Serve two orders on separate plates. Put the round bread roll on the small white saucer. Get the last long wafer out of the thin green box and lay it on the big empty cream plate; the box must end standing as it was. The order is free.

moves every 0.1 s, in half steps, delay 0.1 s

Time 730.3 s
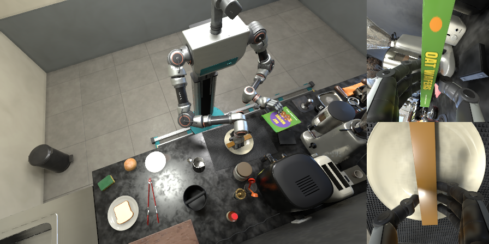C563 R564809364500600500540500408028t500477645i523523646m500523646r477523646e484763391 L634775401569501428480596482017t500518645i523483646m500483646r477483646e640783512

Rt500498500i500502500m500502500r500502500 L501502502485500532500
Rt500498500i500502500m500503500r500503500 L503502498485500532500
Rt500497500i500503500m500503500r500503500 L504504492485502532500e498500501
Rt500493500i500506500m500506500r500506500 L504502486487502531500e502498499
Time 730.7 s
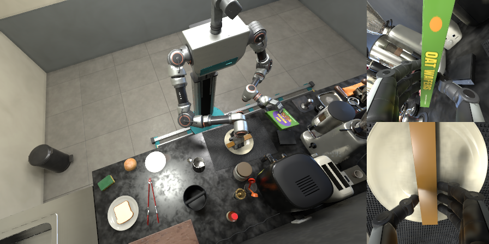C563 R565809364500600500540500408032t500475645i523525647m500524646r477524646e484763391 L635776401567510427457585471017t500518645i523483646m500483646r477483646e637784514

Rt500492500i500507500m500506500r500507500 L505504478488504533500e498502494
R500496500t500493500m500505500 L506506469488504533500e497504490
R499470498 L507506461488506533500e499502483
R499442498e493472475 L507506454488506533500e501500479
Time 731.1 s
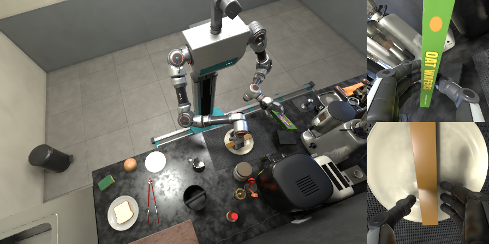C563 R565809364500600500540500408044t500469645i523531647m500530646r477531646e484763391 L636777396562518424436569465017t500518645i523483646m500484646r477483646e637784513

R493426498501504494500m500501500e473454460 L509506447488508533500
R482424497503510488500e455452459 L509508444491508533500
R472440497504514479500e438476477 L509508444491508533500
R465456495504518473500 L506510444488510533500
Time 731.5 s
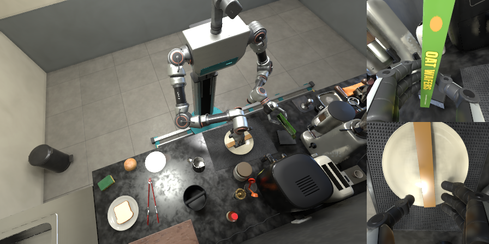C563 R563794364505600500536499407047t500467645i523532647m500532646r477532646e479755384 L638779385552526419420547463017t500518645i523483646m500484646r477483646e637784507

R462464494506520472500 L506508444488510533500
R462466494508522471500 L508508445489508532500
R464470493508522471500 L509508444489508532500e505494471
R464470493505520471500 L510508446489508532500
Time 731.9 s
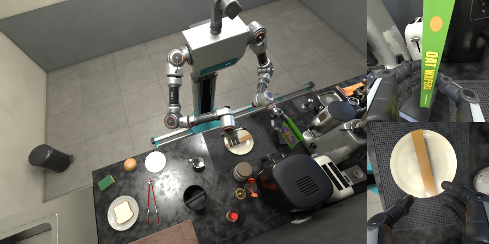C563 R555785363526597502521496402048t500467645i523532647m500532646r477532646e463756386 L639781372539530413408522466017t500518645i523483646m500484646r477483646e637785501

R462468494505520471500 L508508458492506525500
R463468496505520471500 L505506471494504518500
R463468496505520471500 L502502486497504510500
R465470495504518473500 L500500497500502503500
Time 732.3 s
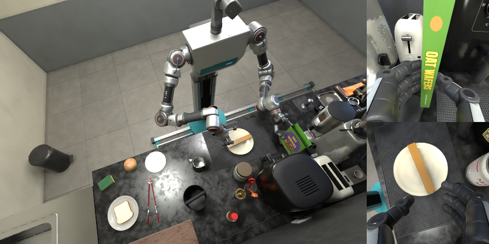C563 R548778361547588499505497400048t500467645i523532647m500532646r477532646e447759392 L641782362529531409405501470017t500518645i523483646m500484646r477483646e637784495

R472474497504516479500
R482482499503512485500
R490492497
hold
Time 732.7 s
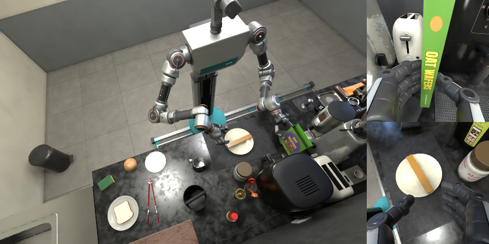C563 R542772361560580495492500400048t500467645i523532647m500532646r477532646e436760399 L641782361528531409404500470017t500518645i523483646m500484646r477483646e637784495

hold
hold
L508506471
L517514441e494496448
